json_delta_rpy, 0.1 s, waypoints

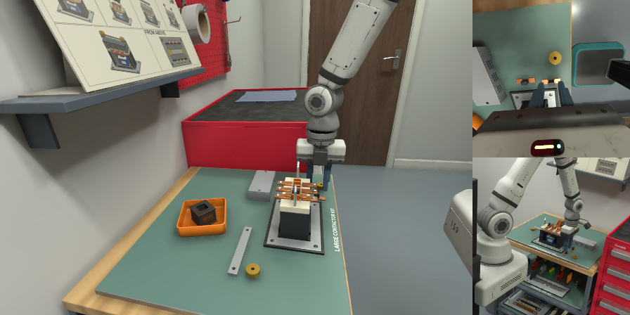R 430 -146 853, 0 0 -100, -100 -5 0, 28. Base. Camera 429 458 1199, 31 -86 -40, -95 -31 -7

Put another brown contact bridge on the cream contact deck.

{"arm": {"position": {"x": -0.1, "y": 1.6, "z": -11.5}, "rotation": {"roll": -0.3, "pitch": 0.0, "yaw": 0.5}}}
